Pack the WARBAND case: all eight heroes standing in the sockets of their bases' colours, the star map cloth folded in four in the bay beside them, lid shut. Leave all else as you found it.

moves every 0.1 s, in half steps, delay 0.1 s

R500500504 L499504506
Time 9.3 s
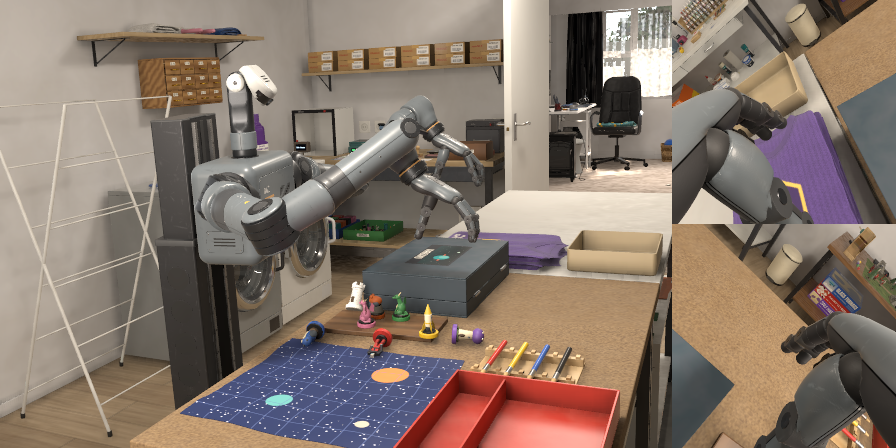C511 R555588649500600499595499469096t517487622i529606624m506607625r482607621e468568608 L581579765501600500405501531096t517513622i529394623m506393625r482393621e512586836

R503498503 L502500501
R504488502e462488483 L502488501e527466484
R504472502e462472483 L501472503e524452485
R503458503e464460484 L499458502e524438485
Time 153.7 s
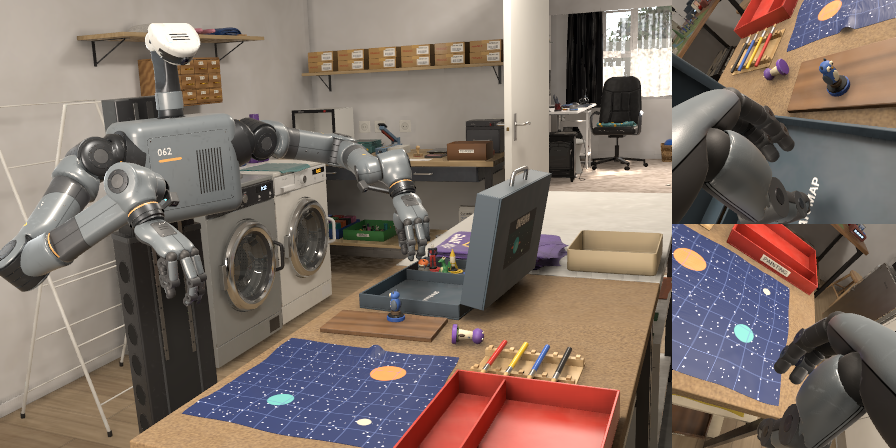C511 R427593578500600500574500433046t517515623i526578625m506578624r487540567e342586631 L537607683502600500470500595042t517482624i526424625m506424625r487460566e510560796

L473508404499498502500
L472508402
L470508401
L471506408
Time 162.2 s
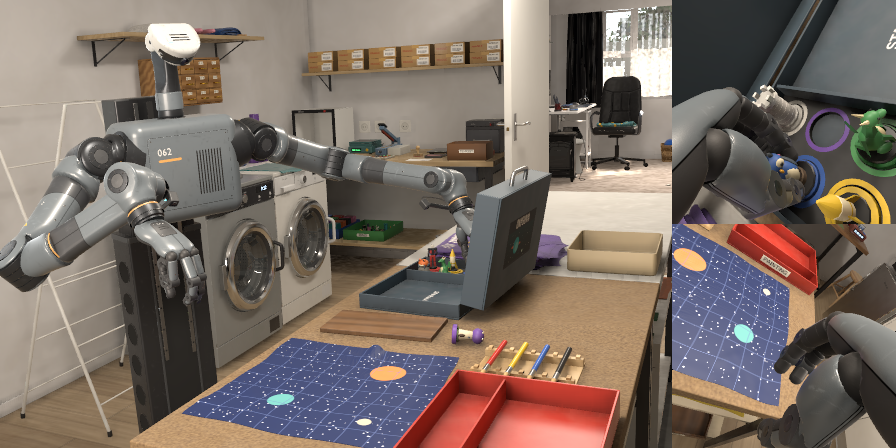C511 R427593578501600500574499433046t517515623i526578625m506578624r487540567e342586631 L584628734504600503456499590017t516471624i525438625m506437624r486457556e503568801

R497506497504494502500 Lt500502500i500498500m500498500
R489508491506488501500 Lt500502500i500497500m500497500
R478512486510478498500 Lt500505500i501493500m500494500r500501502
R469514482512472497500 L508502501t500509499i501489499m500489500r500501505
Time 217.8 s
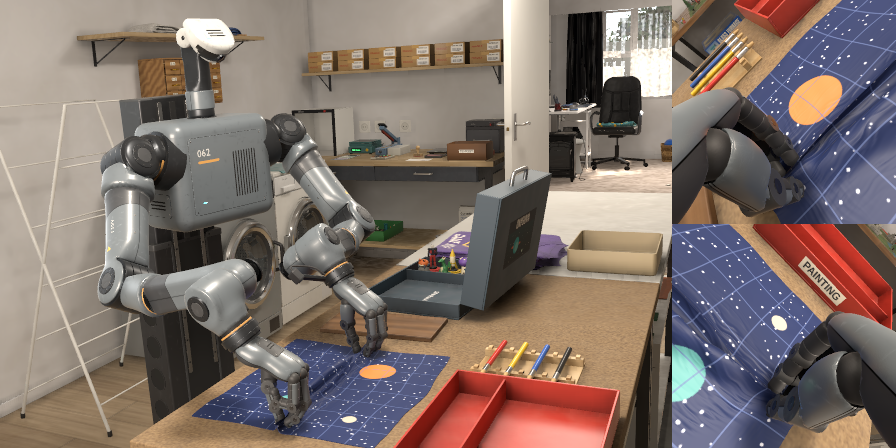C511 R474633533500600500596499471001t516536625i524553625m506553625r487540567e399596609 L506633603500600500419500559007t516468624i524442625m506448625r487459566e511596710

Rt501511497i500496499m500496498 Lt500491499i499506500m500505500
Rt503524492i499491496m500491495r500500498 L505512502t501491499i499507499
Rt505535485i499486493m500486491r500500497 Lt501496499m500502499
Rt505538482i499483492m500484490 Lt502483495i499509497m500508496r500500499
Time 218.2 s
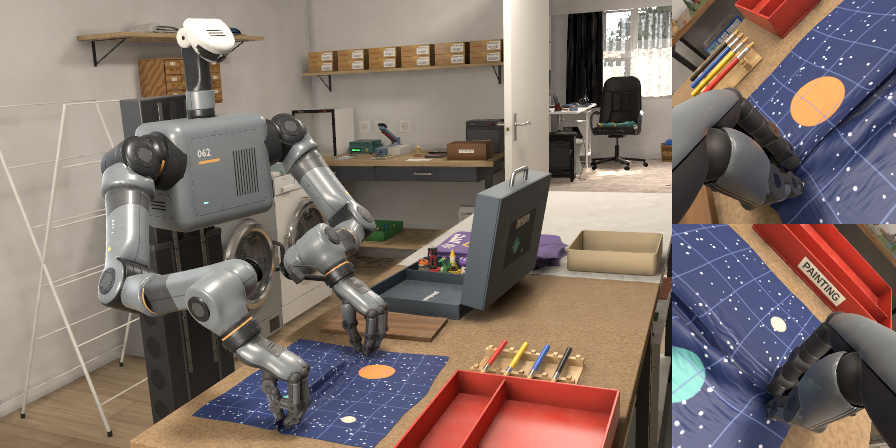C511 R475633533501600499596499472000t516536625i524552625m506552625r487540566e399596609 L506633603500600499419500559001t516466625i524447625m506450626r487459566e511595710

Rr500500497 L505512504t504471488i499515494m500514492r500500497
Rr500500497 Lt505462482i498519491m500518489
Lt505464483r500500497
R499512502r500500497 Lr500500497
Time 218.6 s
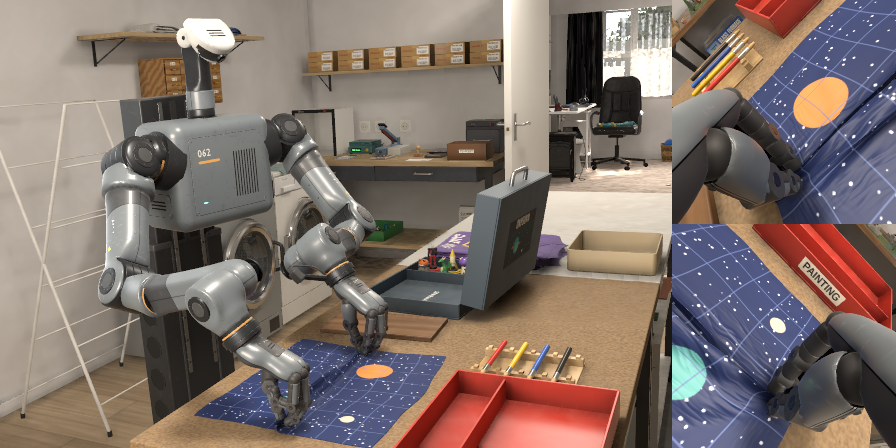C511 R475633533501600499596499472000t516537624i524552625m506552625r487540562e399596609 L506633603500600499419500559000t517463624i524449625m506451625r487459563e511595710

hold
Rr500500497 Lr500500497
Rr500501497
Lr500499497
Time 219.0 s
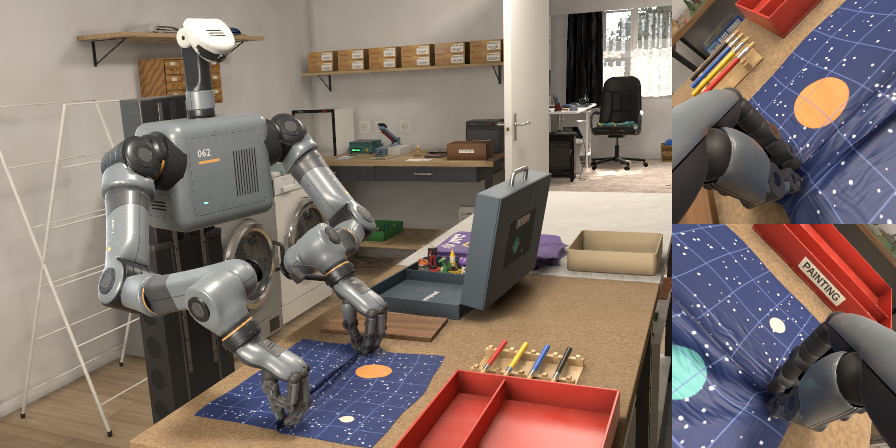C511 R475633533501600499596499472000t516537624i524552625m506552625r487540559e399596609 L506633603500600499419500559000t517463624i524449625m506452625r487459560e511595711

hold
R502502501r500501499 L504502502r500499498
R506486501 L507488499r500499498
R509468500r500501499 L509468495
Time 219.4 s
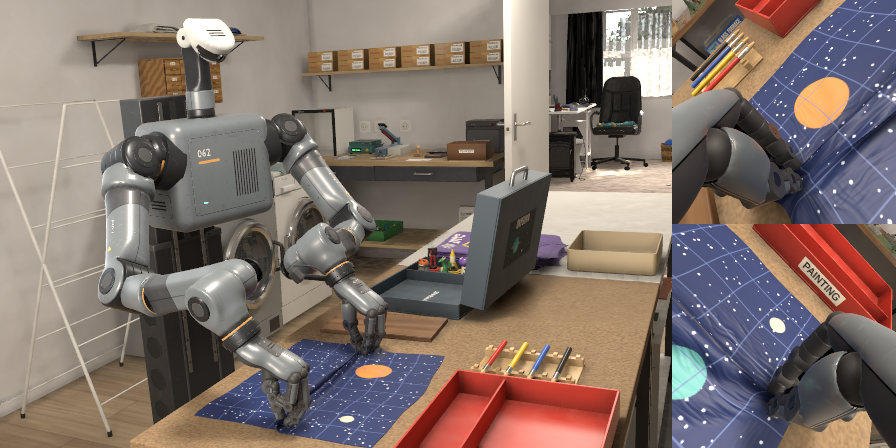C511 R475632533500600500596500472000t516537624i524552625m506552625r487542557e399595609 L506632603500600500419500559000t517463624i524449625m506452625r487458558e511595710

R511450500 L508452497r500499499e499472453
R510450502r500501500 L507454499e507466455
R510462502 L509466500e505466456
R506482501 L507482499e497476459
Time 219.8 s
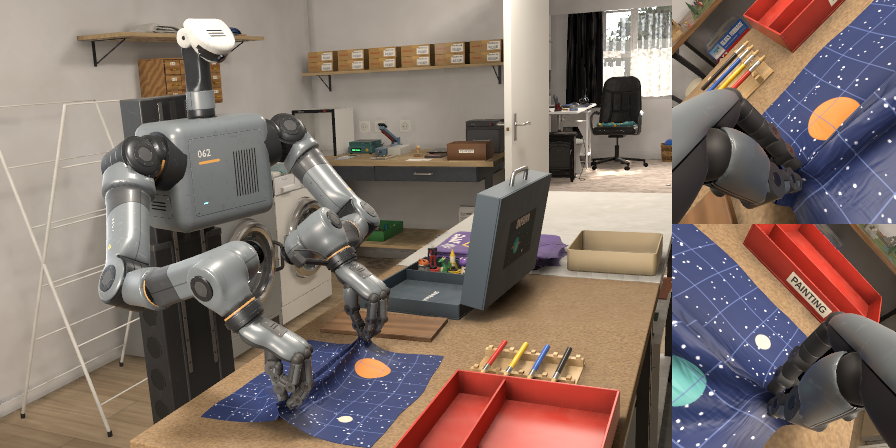C511 R477622533500600500596500472000t516537624i524552625m506552625r486543556e401593607 L508623601500600500419500559000t517463624i524449625m506452625r486457556e515591708

Le489484462
hold
hold
R501500503 L503500503
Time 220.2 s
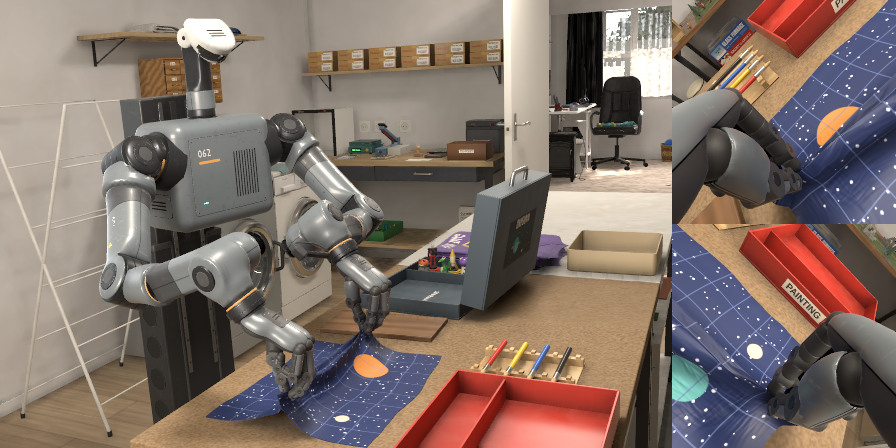C511 R477621533500600500596500472000t516537624i524552625m506552625r486543556e401592606 L508621601500600500419500559000t517463624i524449625m506452625r486457556e516590707

R509484500 L509484500
R518462495 L518462495
R526438490 L529438489
R535418485 L535420485
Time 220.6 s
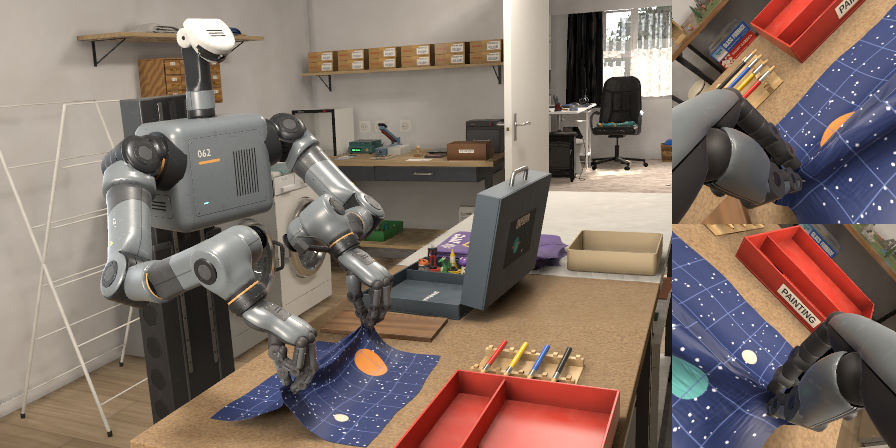C511 R479615532500600500596500472000t516537624i524552625m506552625r486543556e404589603 L510615600500600500419500559000t517463624i524449625m506452625r486457556e518587705

R540408485 L538410484
R535410485 L535412485e499442438
R519432493 L519432493
R498460505 L498462505
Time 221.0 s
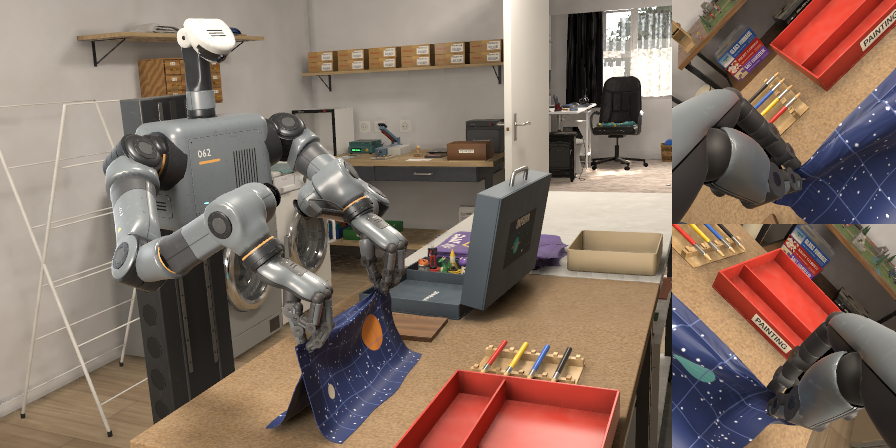C511 R487595528500600500596500472000t516537624i524552625m506552625r486543556e412578597 L518596596500600500419500559000t517463624i524449625m506452625r486457556e521579700

R469506519 L470506517
R450542528 L451542526
R442558531 L444558532
R443560529 L444560532
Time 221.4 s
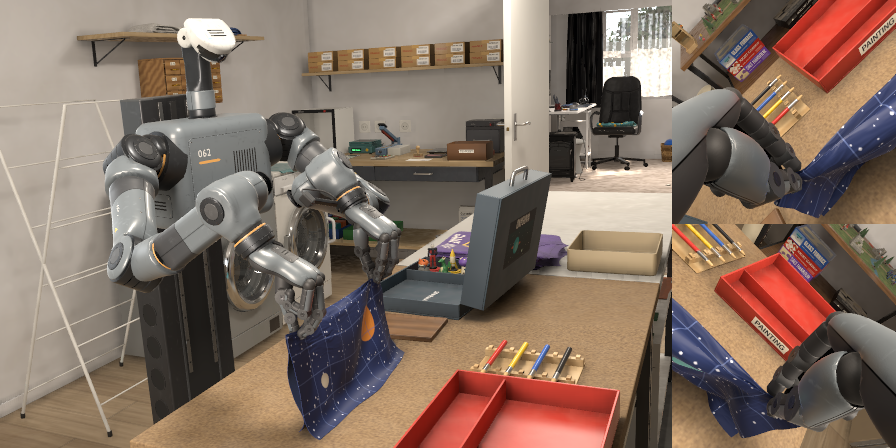C511 R479598532500600500596500472000t516537624i524552625m506552625r486543556e403586601 L510599600500600500419500559000t517463624i524449625m506452625r486457556e518584703

R445560530 L444562532
R446560533 L444562532e467520485
R444558532 L445562530e468516483
R444560532 L447560531
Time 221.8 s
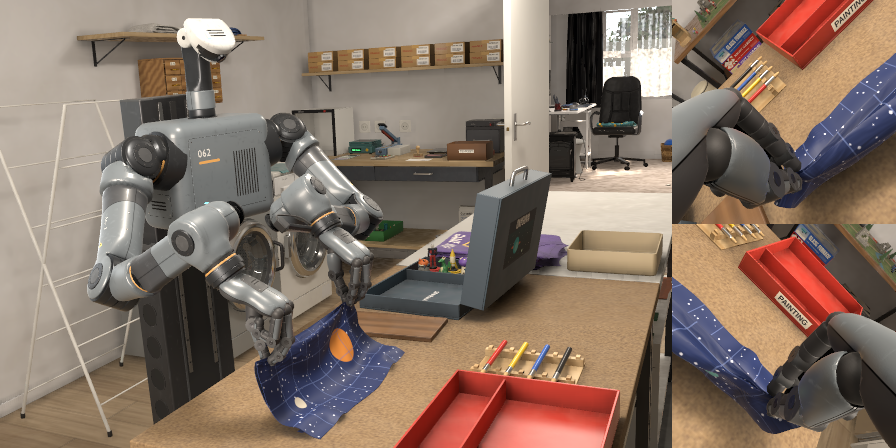C511 R466611538500600499596499472000t516537624i524552625m506552625r486543556e391595609 L497611606500600500419500559000t517463624i524449625m506452625r486457556e515591707

R444558532 L445558530
R446556533 L447558531
R450550528 L452552529
R455542526 L455544526
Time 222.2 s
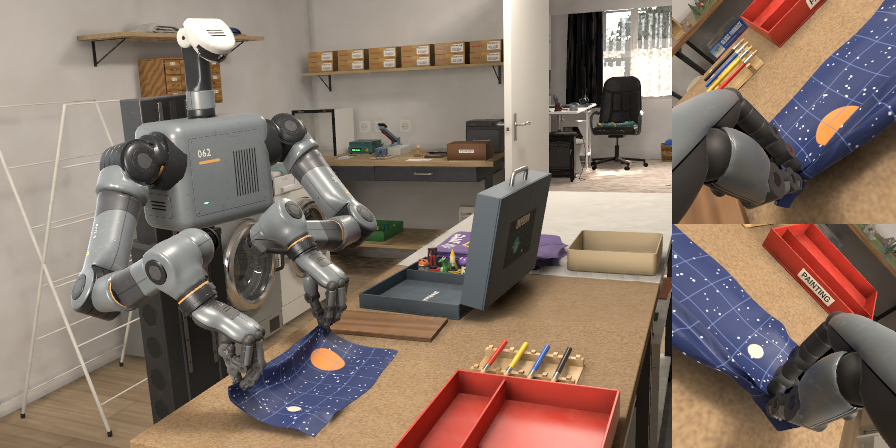C511 R454623544500600500596500471000t516537624i524552625m506552625r486543556e380601619 L485623613500600500419500559000t517463624i524449625m506452625r486457556e510597711

R461536524 L459538523
R463534523 L463534523e469504471
R469528519 L471528520
R476520515e484504515 L480522515
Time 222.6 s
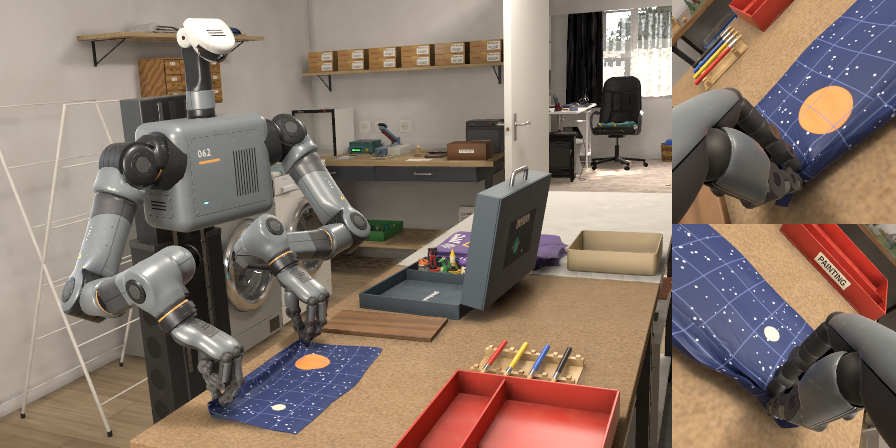C511 R445630549500600499596500471000t516537624i524552625m506552625r486543556e373603626 L476630617500600500419500559000t517463624i524449625m506452625r486457556e507599713

R489512510 L489514510
hold
L502504501
hold
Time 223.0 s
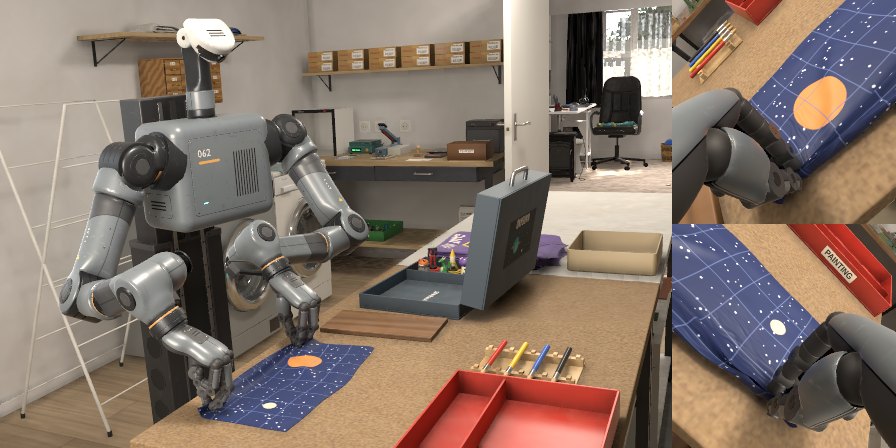C511 R442632550500600500596500471000t516537624i524552625m506552625r486543556e372604628 L473632618500600500419500559000t517463624i524449625m506452625r486457556e506600713

hold
R498502504t505535483i499484492 L500502504t504466484i499517493m500515491
R496502505t504523490i499493496m500493495r500499503 L498504505t503478490i499507496m500506494r500501503
Rt502502497i501508499m500508498r500499505 L498504504t501499498i501491500m500489499r500501505
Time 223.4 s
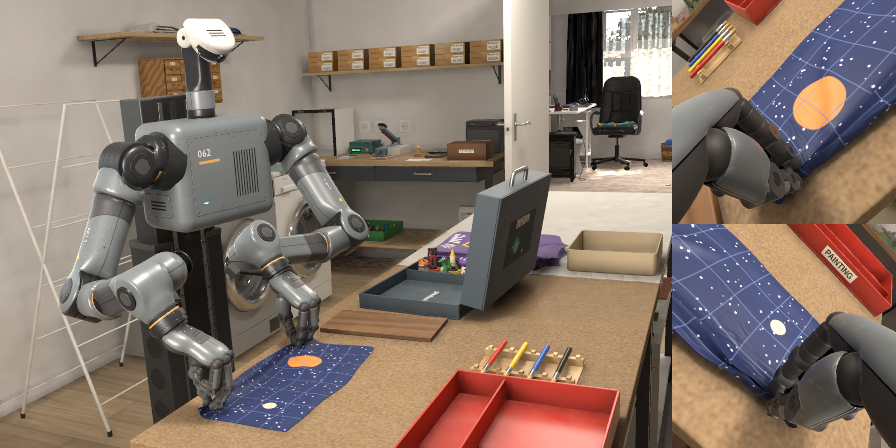C511 R442632550500600500596500471000t516537624i524552625m506552625r486543556e372604628 L473632619500600500419500559000t517463624i524449625m506452625r486457556e506600713

Rt501487499i501516500m500515499r500497507 Lt500513499i502484500m500483500r500503508
Rt501484500i501515500m500517500r500499506 Lt500516500i502482499m500479500r500502507
R503500503i501513500m500513501r500499505 L504500502i501486500r500501505
R500482504t500494500i501505500m500505501 L500484504i501494500m500493500r500500503
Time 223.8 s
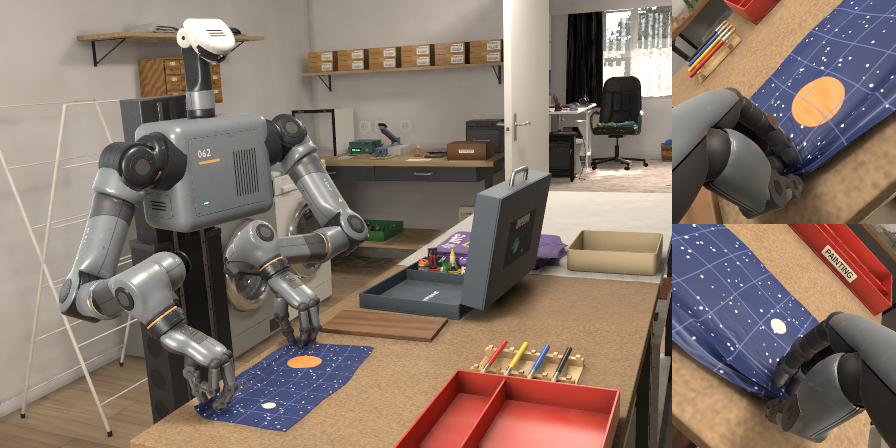C511 R441632550500600500596500471024t517526623i525567625m506568624r487541564e372604628 L473632619500600500419500559024t517474623i525433624m506434624r487460565e506600713

R498462504 L498466505t500501500
R504444502r500500501 L501452503
R509438500500498500500 L504446500500502500500
R519450502502488501500 L511452496500508500500
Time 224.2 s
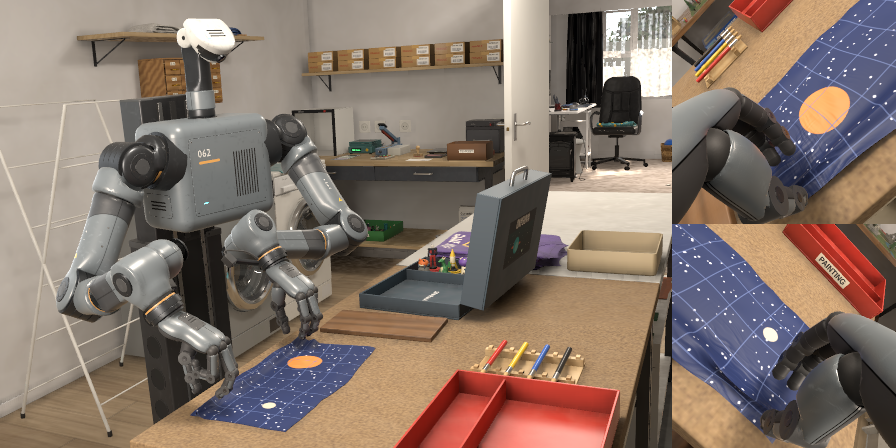C511 R442620550500600499596499472031t517523623i526570624m506570625r487541566e372602624 L472622619500600500420500560031t517477623i526430625m506430624r487460567e506599711

R527470508502476501500t500497500i500503500m500503500 L518462490500516500500t500503500i500497500m500497500
R530486511500468500500t500491500i501509500m500509500 L519480491500524500500t500509500i501492500m500491500e509474465
R529498513500466500500t500490500i501510500m500510500 L514496493500530500500t500511500i501490500m500490500
R528502515500464500500 L511504494500534500500
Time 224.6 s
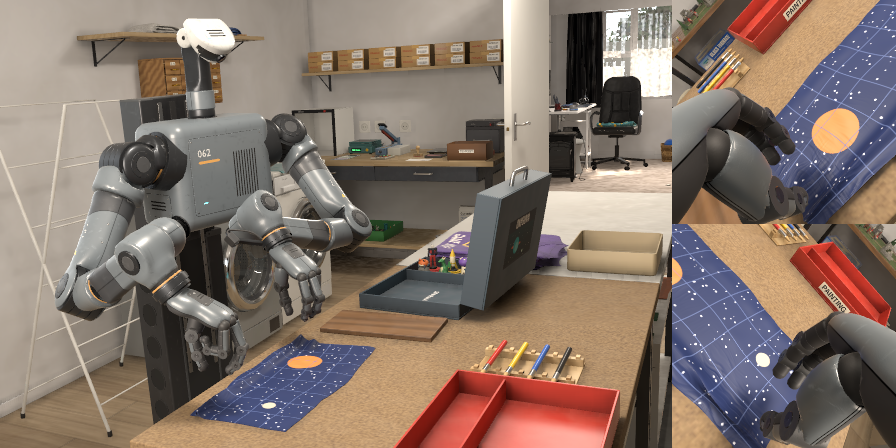C511 R447616552500600500599500490041t517518623i526576625m506576625r487541567e374599618 L475617617500600500429500570040t517481623i526425625m506424624r487460567e512596712

R528504517502464501500 L510504493499534502500
R529502518502464501500 L509504491501532503500
R532502517500464500500 L508504488502532501500
R532504517500464500500 L506504487500532500500
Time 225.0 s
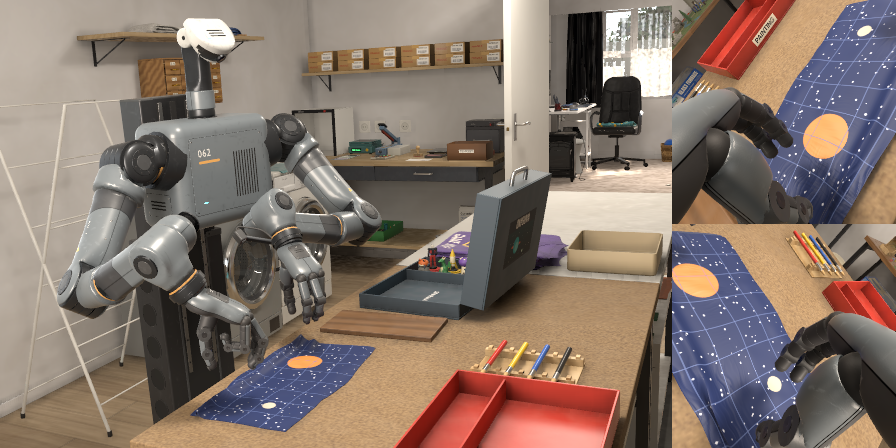C511 R453616555500600500598500517051t517513623i527580625m506581625r487541567e379596613 L476617615500600501449500586052t517487623i527419625m506419624r487460567e517593714

R531504518500464500500 L502504486499534502500
R531502518500464500500 L503504484499534502500
R532502517500464500500 L499504482499532502500e502476457
R534502517500464500500 L496504479499532502500
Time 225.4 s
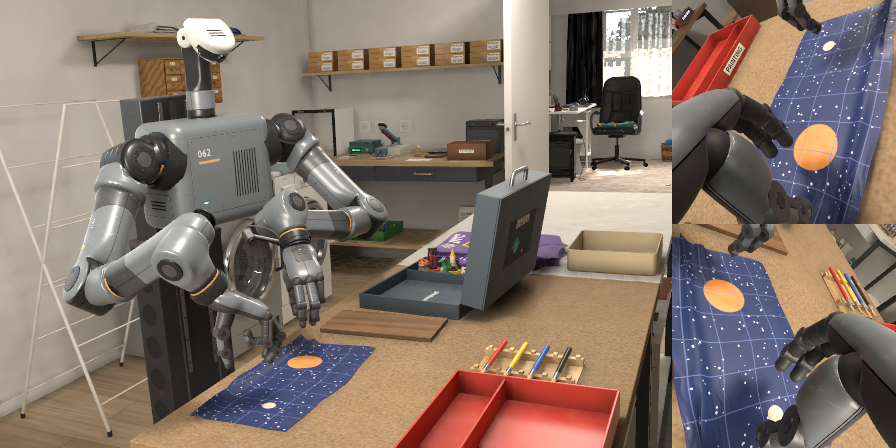C511 R459617559501600500590500544051t517513623i527580625m506581625r487541567e385593608 L476617611500600500472500596052t517488623i527419625m506419624r487460567e521590715

R537502519499464502500 L493502473499532502500
R539502520501464503500 L489502471499532502500
R539502520502464501500e527474475 L485502469499534502500
R541502521500466500500e519466471 L480502462499534502500
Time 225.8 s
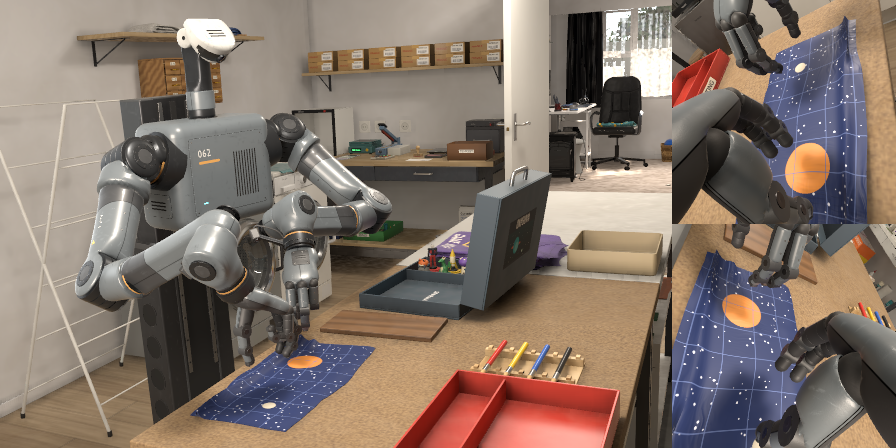C511 R468617563500600500572500569051t517513623i527580625m506581625r487541567e393590603 L473618604500600500500500600052t517488623i527419625m506419624r487460567e522586710

R545502522500466500500e520462470 L472502455500532500500
R547502523500464500500e528462471 L462502448500532500500
R550504525500464500500e537466477 L460504442499530502500
R552506526500466500500e538464480 L458508442499528502500
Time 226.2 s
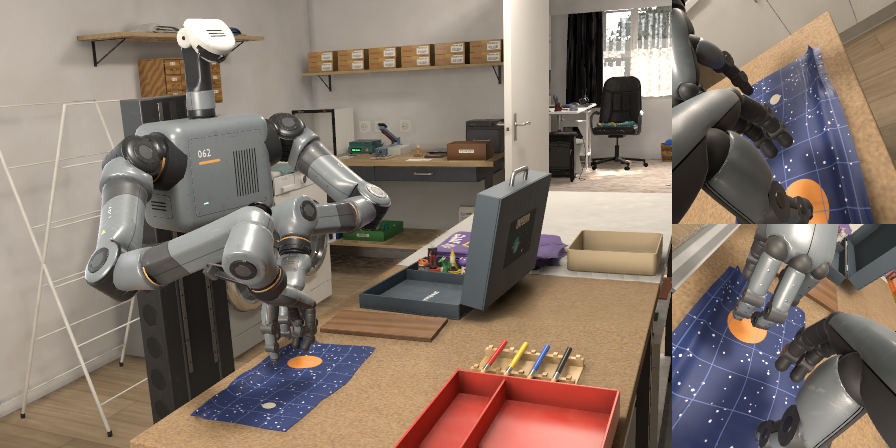C511 R477617567500600500554500584051t517513623i527580625m506581625r487541567e402582598 L466618594501600501522499598052t517488623i527419625m506419624r487460567e519580699

R550512525500470500500e538468484 L458516448499526502500
R534530517500480500500 L470532464497516501500
R519548511 L484546482
R508548506500498500500 L495546496
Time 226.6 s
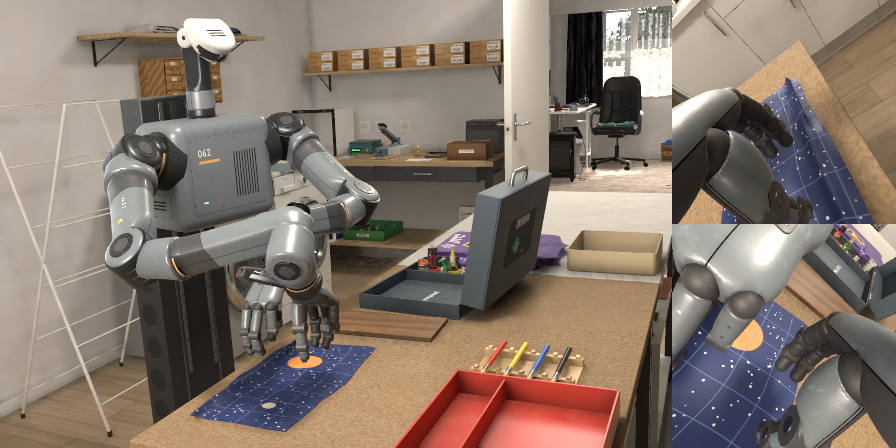C511 R485622572500600500537500593051t517513623i527580625m506581625r487541567e410579598 L458623583500600501537499593052t517488623i527419625m506419624r487460567e512579690

R503536503 L501534503
R501520503 L502520505
hold
hold
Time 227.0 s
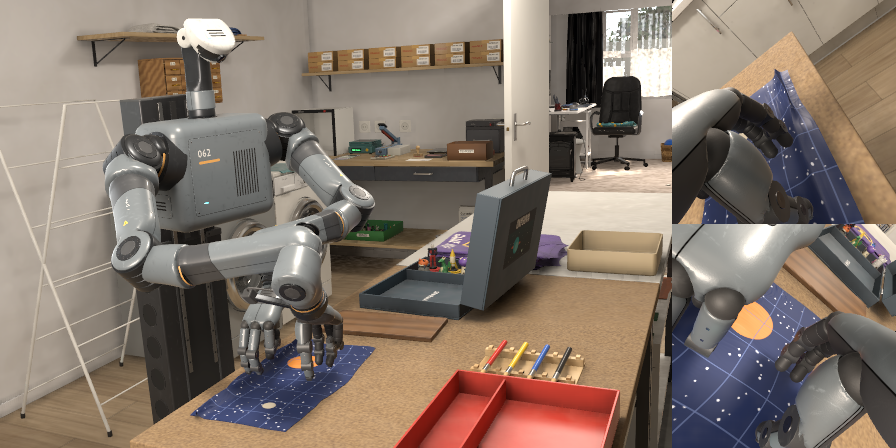C511 R486628572500600500536500593051t517513623i527580625m506581625r487541567e411580599 L457629583500600500537500593052t517488623i527419625m506419624r487460567e510580691

hold
hold
R501504503
R499508506 L500508504
R498514510 L498514504
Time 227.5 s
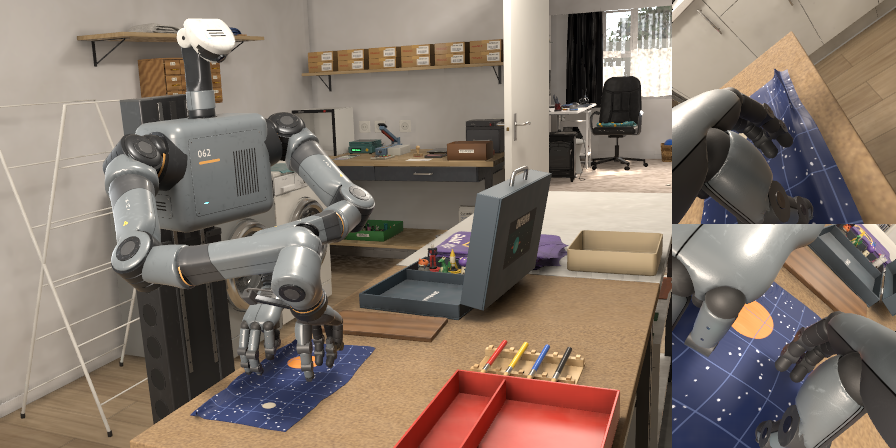C511 R486628572500600500536500593051t517513623i527580625m506581625r487541567e411581599 L457629583500600500536500593052t517488623i527419625m506419624r487460567e510581691

R499520508 L498520504
R500520504 L500520504
R501516503 L503516503
R501512503 L503512503
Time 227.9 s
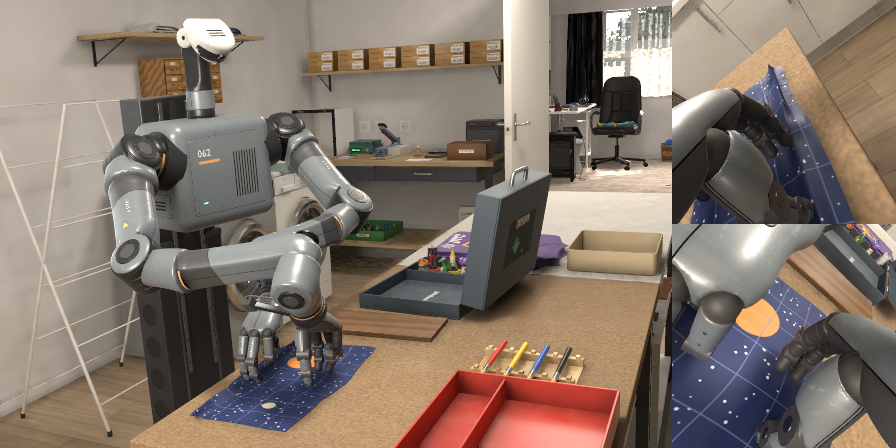C511 R486632573500600500536500593051t517513623i527580625m506581625r487541567e410582599 L457633583500600500536500593052t517488623i527419625m506419624r487460567e509582691

R501508503 L501508503
R502506501t500504500i500497500m500497499 L501506503t500496500i500503500m500502500
R502506501t500506500i500495500m500495500 L503508503t500494500i500505500m500505500
L503508503
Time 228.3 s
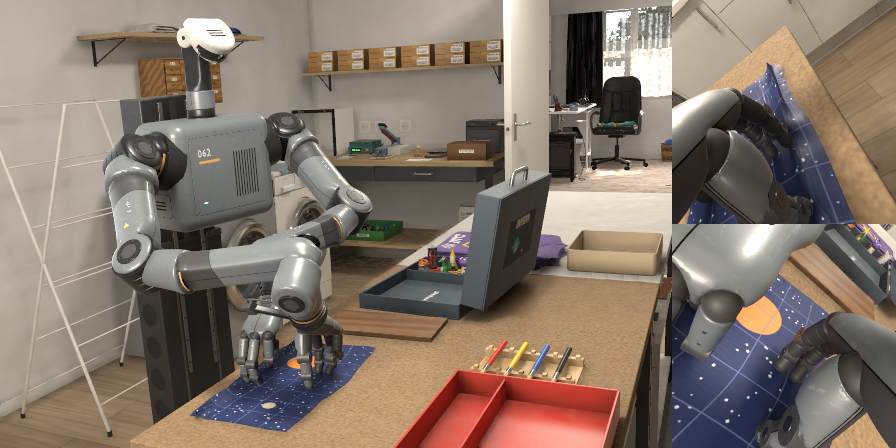C511 R486633573500600500536500593046t517516623i526578625m506579624r487541567e411582600 L457633583500600499536501593048t517485623i527421625m506421624r487460567e509582691

Rt500504500i500495500m500496500 Lt500495500i500505500m500505500
R500506500t500503500i500495500m500495500 L503510503t500496500i500505500m500504500
R500508500t500503500i500495500m500495500 Li500505500m500504500
Rt500503500i500495500 Lt500496500i500505500m500504500
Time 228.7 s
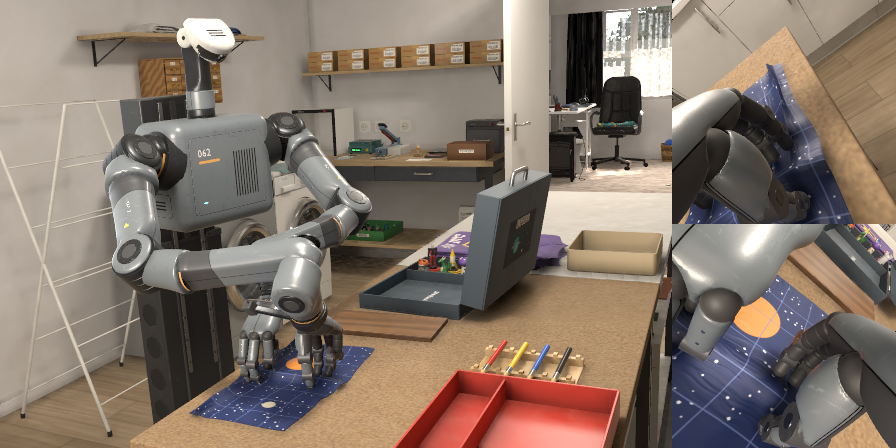C511 R486633573500600500536500593037t517520623i526573625m506573624r487541567e411582600 L456633583500600499536501593039t517481623i526425625m506426624r487460567e509582691

R502508501t500503500i500495500m500496500 Lt500496500i500505500m500504500
R502510501t500503500i500495500m500496500 Lt500496500i500505500m500504500
Rt500504500i500495500m500496500 Lt500496500i500505500m500504500
Ri500495500m500496500 Lt501496500i500505500m500504500
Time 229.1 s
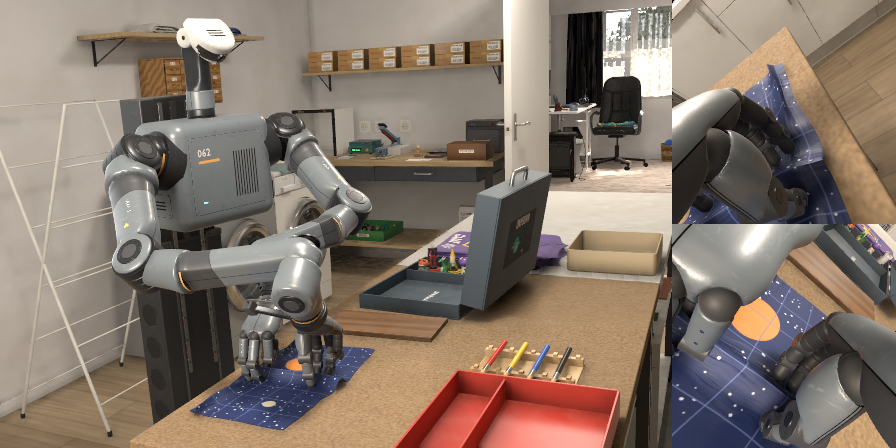C511 R486633573500600500536500593030t517522623i525568625m506569624r487541567e411582600 L456633583500600499537501593032t516478624i526429625m506431624r487460567e509582691

Rt500504500i500495500m500496500 Lt501496500i499505500m500504500
Rt500504500i500495500m500496501 Lt501495500i499506500m500504500
Rt500504500i499495500m500496501 Li499506500m500504500
R501508498t500504500i499494500m500496500 Lt500495500i499506500m500504500
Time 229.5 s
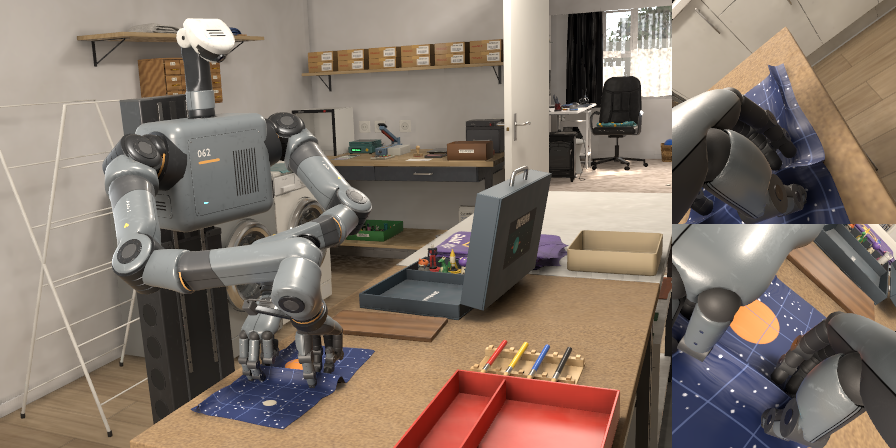C511 R486633573500600500536500593020t517526624i525563625m506564625r487541567e411582600 L456633583500600499537501593022t517473624i525434625m506436624r487460567e509582691

Rt500504500i499494500m500495500 Lt500496500i499506500m500504500
R500510500t500505500i499494500m500495500 Lt500495500i499507499m500504500
R500510500t500505500i499493499m500495500 Lt501495500i499507499m500505500
Rt500505500i499493499m500495500 L505510504t501495500i499507499m500505500
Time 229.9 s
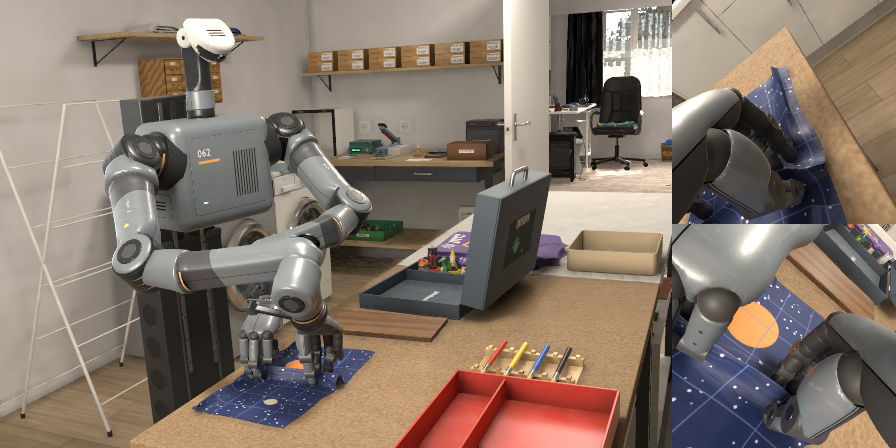C511 R486633573500600500536500593011t517530624i524557625m506558624r487541567e411582600 L456633583500600499537501593013t516470624i525439625m506441624r487460567e509582691

Rt500505500i499493499m500495500 Lt501494500m500505500
Rt500506500m500495500 Lt500494500i499506500m500505500
Rt500507499i499494499m500495500 Lt500493499i499505500m500505500
R502508501t500503499m500495500 Lt501497499i499506500m500505500
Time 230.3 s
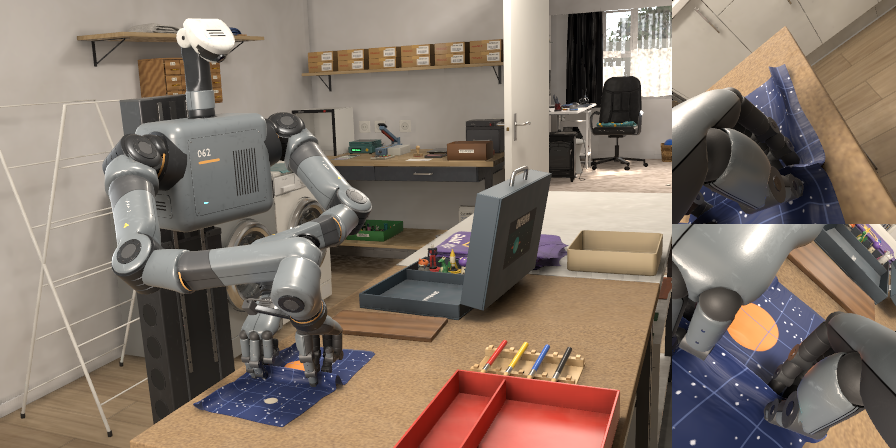C511 R486633573500600500536500593003t517533624i524553625m506553625r487541567e410582600 L456633583500600499536501593004t515466624i524445625m506446625r487460567e509582691

Rm500495500 Li499507499m500506500
R500510500t501508498m500497499 Lt501497499m500504499
Rt502521493i499491496m500493495r500500498 Lt502484496i499508497m500506497r500500499
Rt504532487i499485493m500489492r500500497 L505510504t504472490i499512494m500510493r500500497
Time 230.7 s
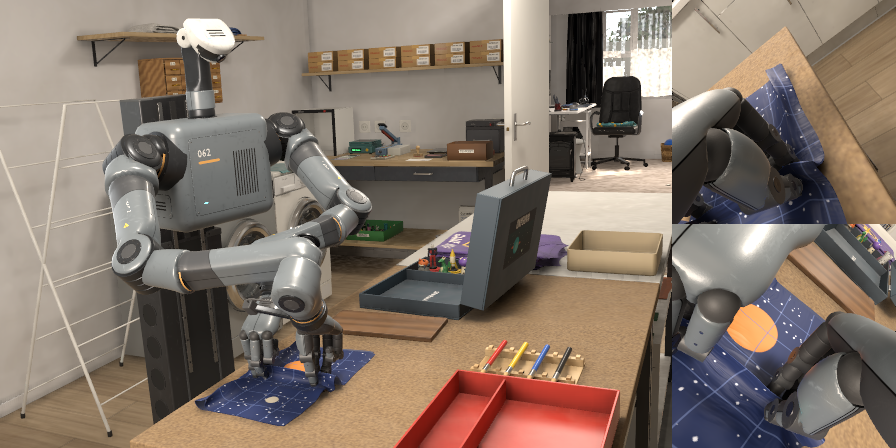C511 R486633573500600500536500593001t517533624i524552625m506550624r487541566e410582600 L456633583500600499537501593001t515466624i524449625m506449625r487460567e509582691

Rt504535484i499482492m500487491 Lt506464484i499517492m500514491
Rr500500497 Lr500500497
Rr500500497 Lm500516491r500500497
Lr500500497
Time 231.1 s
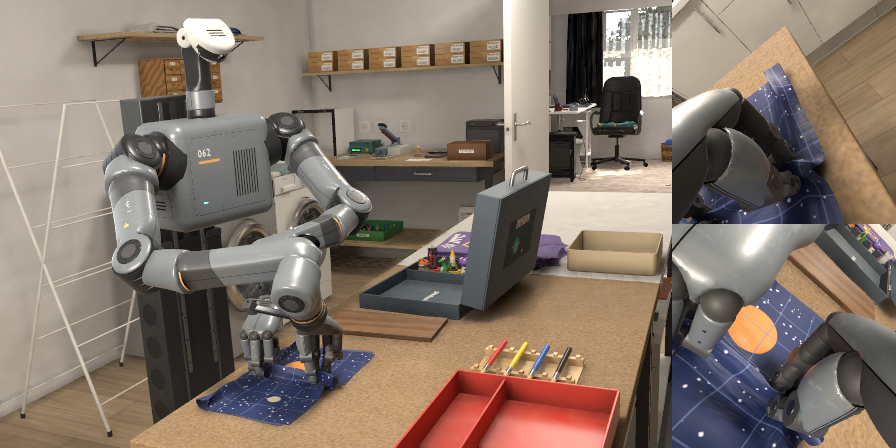C511 R486633573500600500536500593000t517535623i524552625m506550623r487541562e410582600 L456633583500600499537501593000t515464624i524448625m506448625r487460563e509582691

Rm500487493r500500497 Lr500500497
Rt504533485 Lt506466484r500500497
Rr500501497
Lr500499498
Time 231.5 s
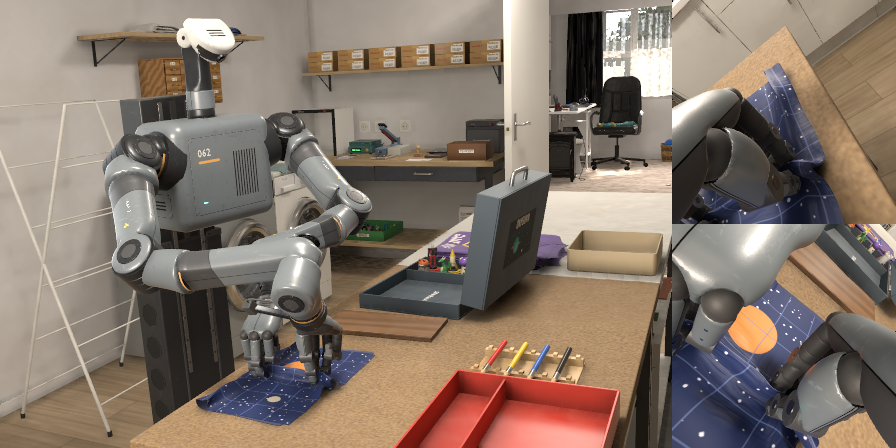C511 R486633573500600500536500593000t517536623i524552625m506549623r487541559e410582600 L456633583500600499537501593000t515464624i524448625m506448625r487460559e509582691

R502500501i498481492r500501498 L504500502r500499498
R502484501r500501498 L504484502
R502464501m500487492 L502464501r500499499
R501448503t504534484i498481491r500501499 L500450504
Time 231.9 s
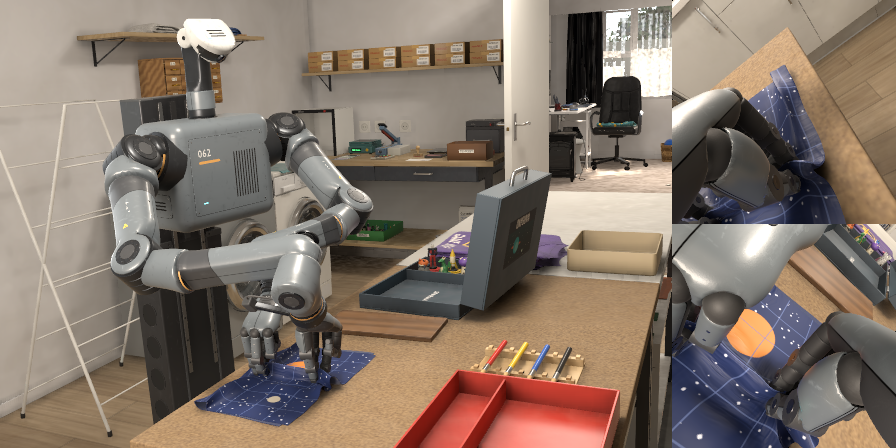C511 R486627573500600500536500593000t517536624i524551625m506548623r486542557e410582599 L457628583500600500536500593000t515464624i524448625m506448625r487458557e510581691

R500452504 L500452504r500499499
R500466504 L500464504r500499499
R502482501 L501480503
hold
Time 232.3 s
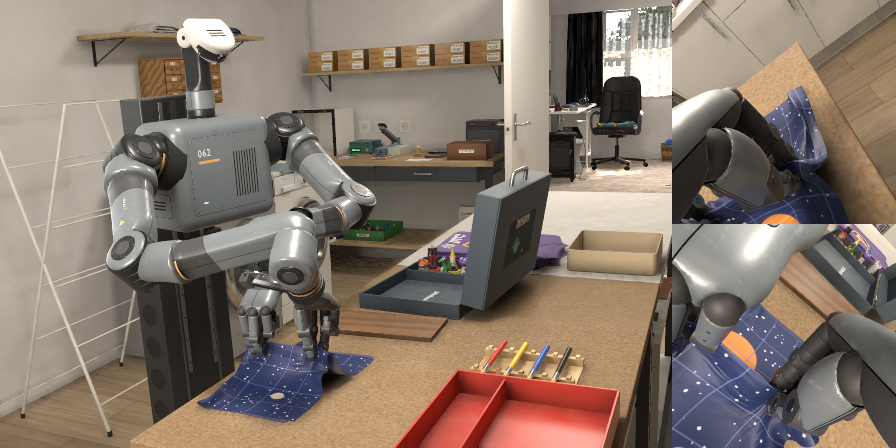C511 R485620573500600500536500593000t517537623i524552625m506549623r486543556e409580598 L457621583500600500536500593000t515464624i524448625m506448625r486457556e512579690

hold
R501502503
hold
R501490503 L501490503
R502470501e482484487 L501470503
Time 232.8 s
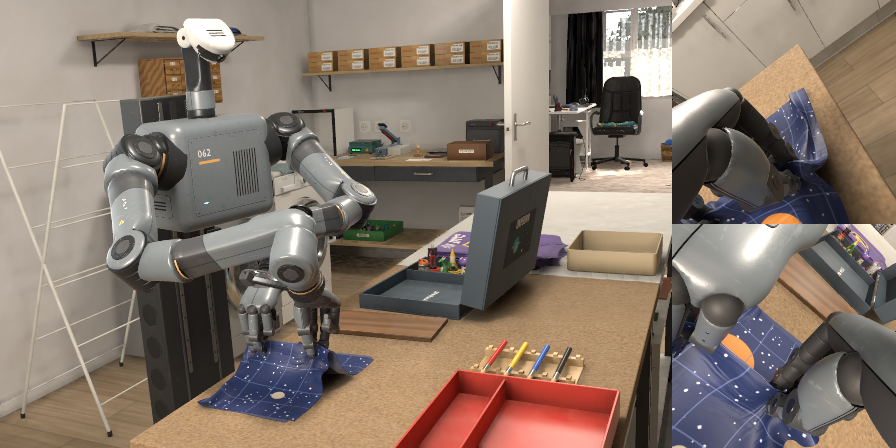C511 R485620573500600500536500593000t517537623i524552625m506549623r486543556e409580597 L457621583500600500536500593000t515464624i524448625m506448625r486457556e512578690

R502444501e477464474 L503442503
R504420502e471446467 L503420503
R504406502e474438466 L501408503
R504402502e476434470 L501402503
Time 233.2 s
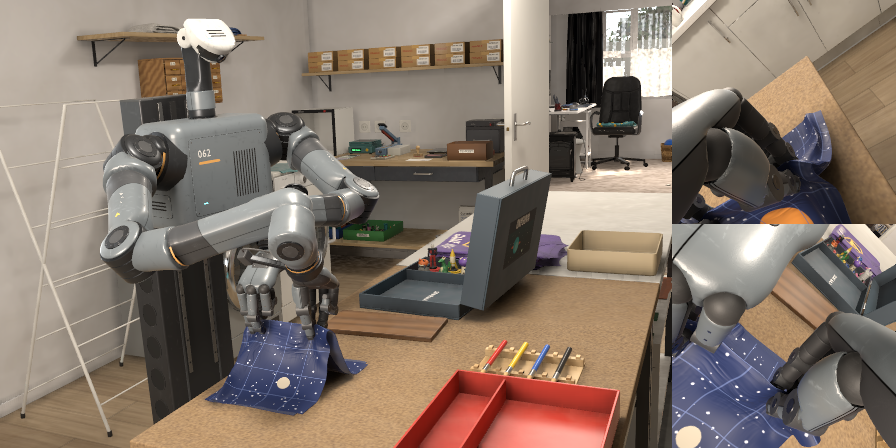C511 R485603573500600500536500593000t517537623i524552625m506549623r486543556e407570592 L457604583500600500536500593000t515464624i524448625m506448625r486457556e514573688

R502404501e475432473 L501402503
R502412501e477438479 L501410503e477436450
R504430502e482458485 L500430504e479430453
R504452502e482470492 L501452503e481438460
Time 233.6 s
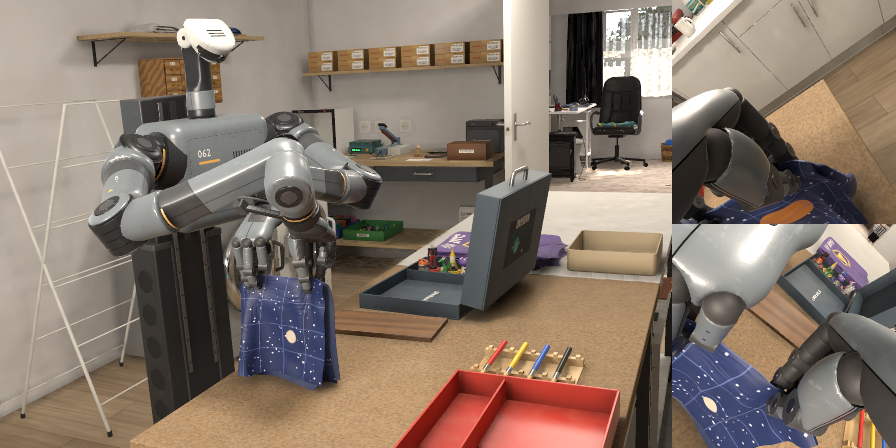C511 R485586573500600500536500593000t517537623i524552625m506549623r486543556e407557587 L457586583500600500536500593000t515464624i524448625m506448625r486457556e517562684

R504474502e478480495 L503474503
hold
L501500503
hold
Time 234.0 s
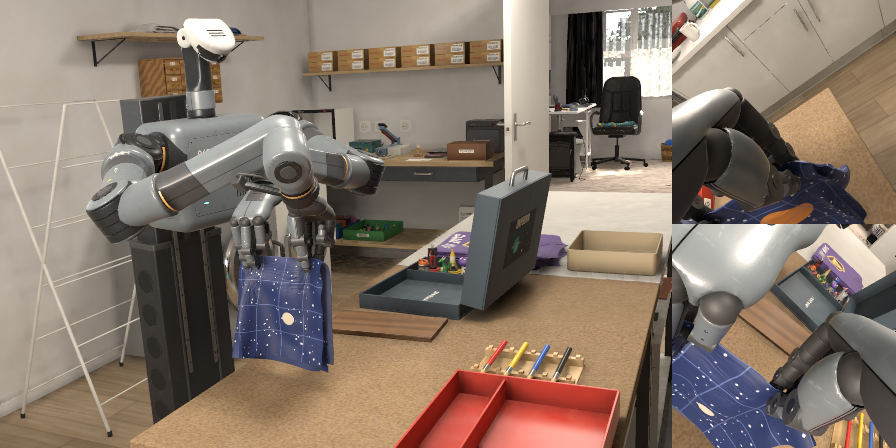C511 R485581573500600500536500593000t517537623i524552625m506549623r486543556e407554587 L457581583500600500536500593000t515464624i524448625m506448625r486457556e518559684

hold
hold
hold
hold
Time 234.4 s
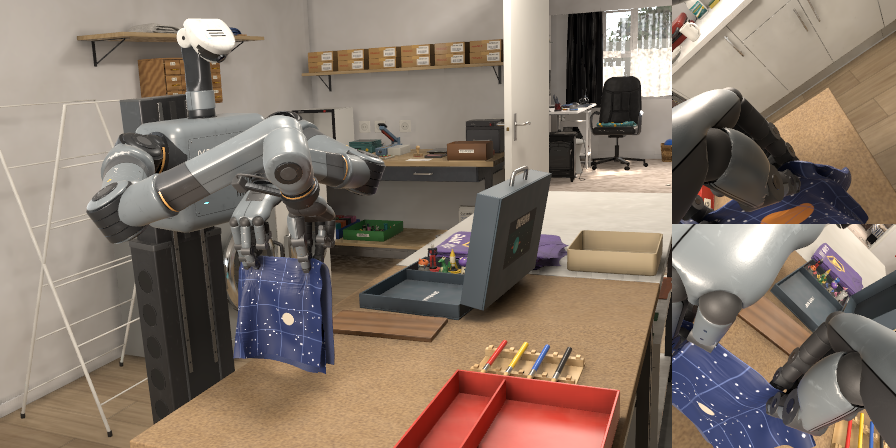C511 R485581573500600500536500593000t517537623i524552625m506549623r486543556e407554587 L457581583500600500536500593000t515464624i524448625m506448625r486457556e518559684

hold
hold
hold
hold
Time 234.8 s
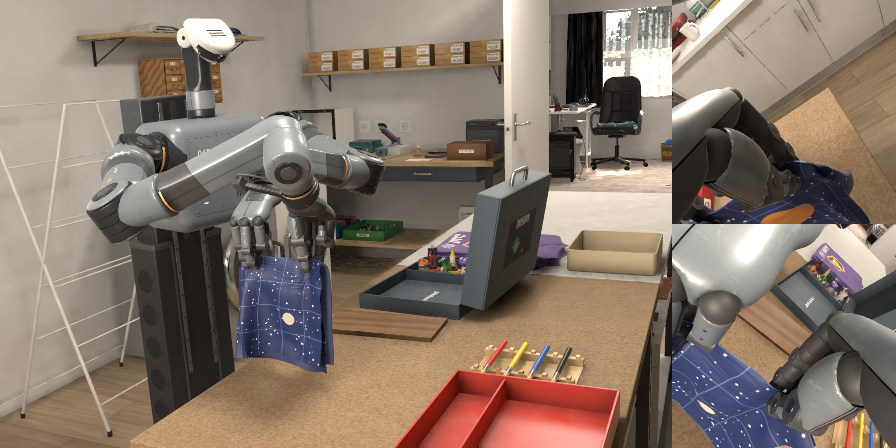C511 R485581573500600500536500593000t517537623i524552625m506549623r486543556e407554587 L457582583500600500536500593000t515464624i524448625m506448625r486457556e518559684

hold
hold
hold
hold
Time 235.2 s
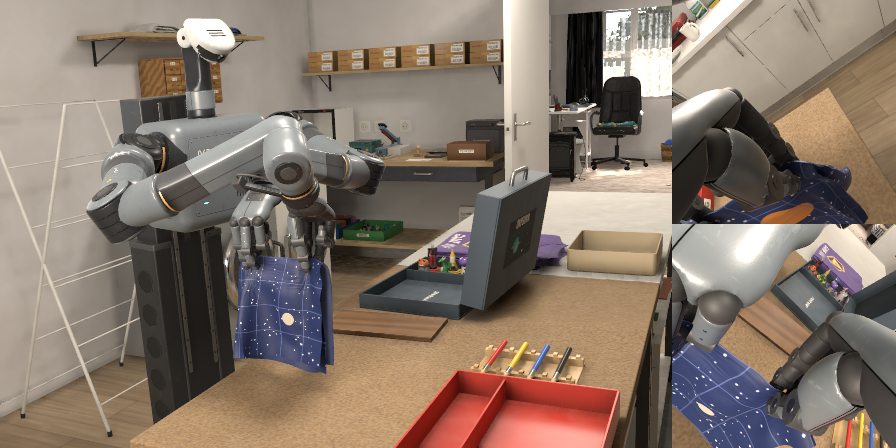C511 R485581573500600500536500593000t517537623i524552625m506549623r486543556e407554587 L457582583500600500536500593000t515464624i524448625m506448625r486457556e518559684

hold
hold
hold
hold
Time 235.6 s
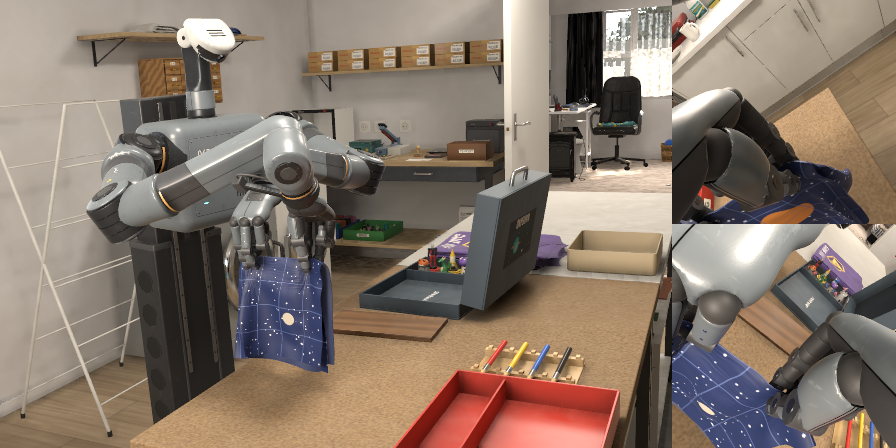C511 R485581573500600500536500593000t517537623i524552625m506549623r486543556e407554587 L457582583500600500536500593000t515464624i524448625m506448625r486457556e518559684

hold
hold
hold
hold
